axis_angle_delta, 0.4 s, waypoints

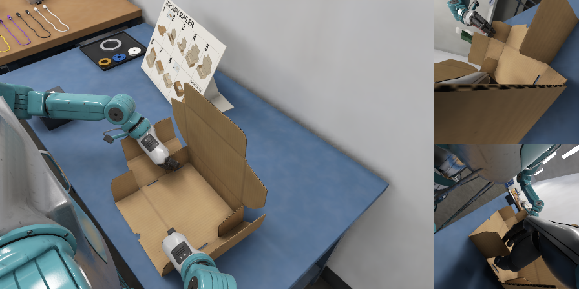R 277 -125 874, 28 24 -93, -1 97 25, 34, tips 15 22 124, 21 72 126, 4 71 125. L 421 136 839, 43 -3 -90, 7 100 0, 0, tips 14 -38 124, 20 -50 125, 2 -50 125. Base. Camera 120 -423 1597, 45 51 -73, 76 -65 0

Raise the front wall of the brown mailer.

right position: 0.1 0.0 0.0; gripper: 1.9; thumb: 0.0 0.6 0.0; index: 0.0 -1.1 0.0; middle: 0.0 -0.9 0.0
left position: 0.2 0.2 -0.5; rotation: 0.31 0.89 0.34 0.7; thumb: 0.8 -3.1 -1.5; index: -0.1 1.8 -0.9; middle: 0.3 1.0 -0.5
base: 0.0 0.0 0.0
